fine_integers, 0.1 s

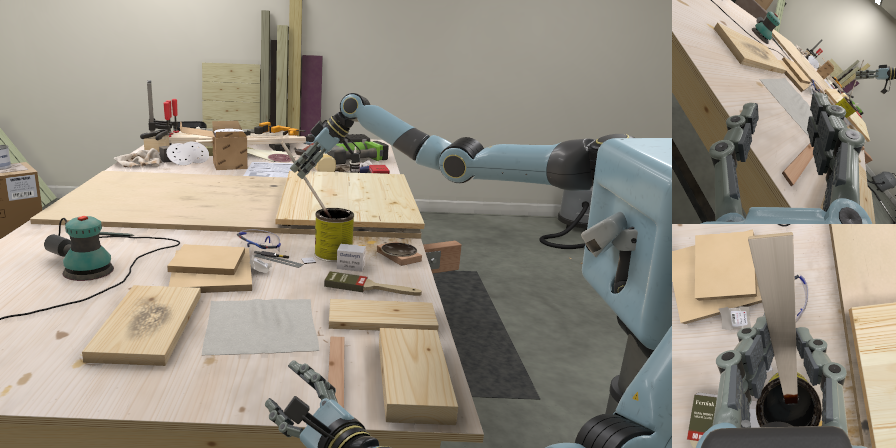R 721 -598 244, 64 -4 -77, -6 -100 0, 21. L 673 254 131, 57 -82 -2, -62 -45 65, 50. Camera 605 1017 660, 1 -94 -33, -100 -2 3
72106,-59778,24409,29304,-891,10637,2129,67278,25358,13116,16979,-2179,11345,4970

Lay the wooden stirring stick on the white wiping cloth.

72363,-59745,28043,29106,-887,11153,1203,67289,25366,13101,16982,-2177,11346,4969
